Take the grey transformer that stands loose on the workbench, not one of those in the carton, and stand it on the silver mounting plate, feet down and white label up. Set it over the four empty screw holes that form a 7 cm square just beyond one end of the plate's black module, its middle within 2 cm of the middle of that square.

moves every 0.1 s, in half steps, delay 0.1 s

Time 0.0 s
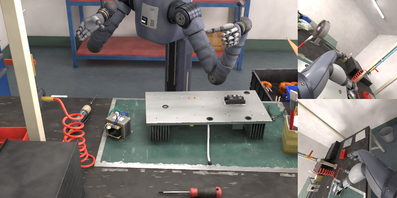C530 R429645658516516403404525489096t515488623i521606624m504606625r487607622l472604602e420697744 L564628598407505464465517592096t515512623i521394624m504394625r487393622l472396602e581705660

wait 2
L496502495499502498500
L489502490498504496500
L481504482498506495500e492498486
L472506475497510493500e488498479
L462508469496512491500e487496475
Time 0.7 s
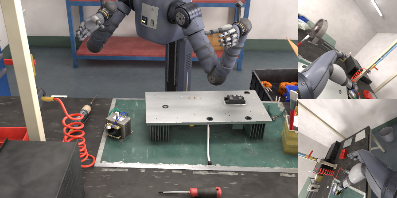C530 R430644658516516403404525489096t515488623i521606624m504606625r487607622l472604602e420697744 L560628596406508467469519593096t515512623i521394624m504394625r487393622l472396602e580705659

L455510463494514487500e485496472
L445512461493516485500e482494469
L435514457492518482500e480492465
L425514455488520479500e478490461
L416516454488522477500e475488459
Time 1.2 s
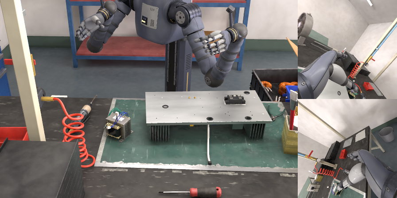C530 R430644658516516403404525489096t515488623i521606624m504606625r487607622l472604602e420697744 L545632586404519481487528595096t515512623i521394624m504394625r487393622l472396602e576703651

L406518457487522475500e474486457
L399520460483522472500e474482457
L393522462482524469500e474480457
L389526467478524466500e474476457
L388530471476524465500e472476458
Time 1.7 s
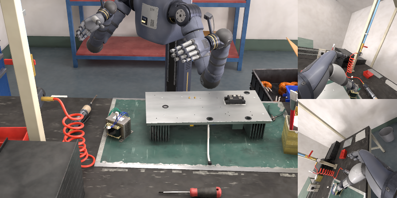C530 R429644658516516403404525489096t515488623i521606624m504606625r487607622l472604602e420697744 L518638575409542498518542589096t515512623i521394624m504394625r487393622l472396602e569699639

L389534477475526463500e475474459
L392536483474526461500e476470460
L397540485472524462500e477470462
L405544488472524462500e478470466
L416548489471524460500e481470467
